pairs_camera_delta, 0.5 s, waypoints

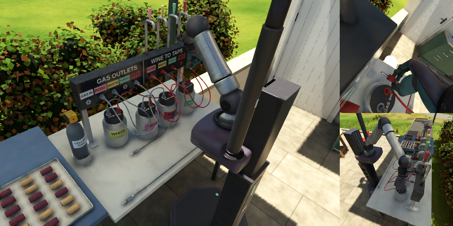R 137 -305 1502, -20 82 54, 71 -26 65, 9, tips 14 35 124, 23 61 125, 6 58 124, -10 42 56, -22 41 51. Base. Camera 993, 5 -78 -62

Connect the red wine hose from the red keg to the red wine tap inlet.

position x=-14 y=-8 z=+9 rotation rx=-1.0 ry=-1.9 rz=-3.3 grip=-9 thumb thumb_x=+4 thumb_y=+25 thumb_z=-11 index index_x=-2 index_y=-15 index_z=-5 middle middle_x=-1 middle_y=-10 middle_z=-5 ring ring_x=+0 ring_y=+0 ring_z=+0 little little_x=+0 little_y=+0 little_z=+0 | base forward=+0 left=+0 turn_left=+0.0
